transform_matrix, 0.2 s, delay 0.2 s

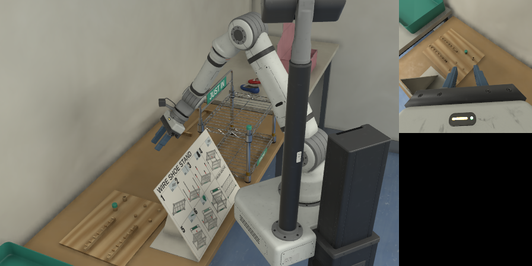R 496 351 274, 8 67 -74, 100 -6 5, 38. Base. Camera -944 767 1196, 80 -33 -51, -40 -92 -3
matrix: 0.015 0.997 0.076 0.496 0.743 -0.062 0.666 0.351 0.669 0.047 -0.742 0.274; gripper: 0.038
base: 0.000 0.000 0.000

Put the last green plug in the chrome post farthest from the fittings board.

matrix: 0.025 0.999 0.044 0.506 0.750 -0.048 0.660 0.428 0.661 0.017 -0.750 0.204
